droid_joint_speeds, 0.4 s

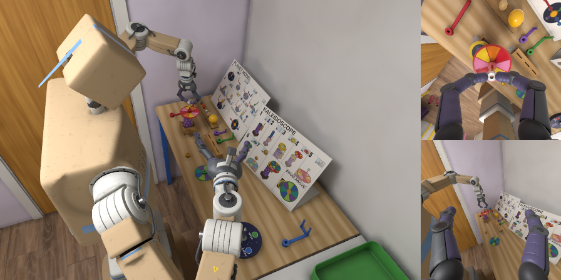R joints 26 62 -3 143 -39 11 -166, 325 -125 532, 33 94 -7, 92 -34 -21, 126, tips 0 -74 146, 0 74 147. L joints 106 58 -122 89 -70 4 -103, 399 479 218, 6 7 -100, 74 -68 0, 11, tips 0 15 130, 0 -12 130. Torso joints 617. Base. Camera 85 -648 1098, 26 67 -70, 94 -34 2

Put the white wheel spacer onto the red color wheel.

[0.00, 0.00, 0.00, 0.00, 0.00, 0.00, 0.00, 0.00, 0.000, 0.000, 0.000, 0.000, 0.000, 0.000, -0.07, -0.02, 0.00, -0.02, 0.06, -0.02, 0.02, 1.00, 0.000, 0.000, 0.000, 0.000, 0.000, 0.000, 0.000, 0.000, 0.000, 0.000]
